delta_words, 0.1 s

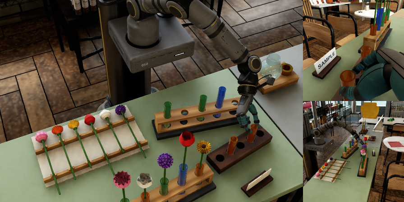R 342 1007 755, 44 71 -55, -78 0 -63, 12, tips 13 22 105, 13 56 106, 5 37 62. Base. Camera 1102, 0 75 66, 100 0 0

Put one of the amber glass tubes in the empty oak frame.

R up 1 close 12t501508498i501492498m500500497 B500500500
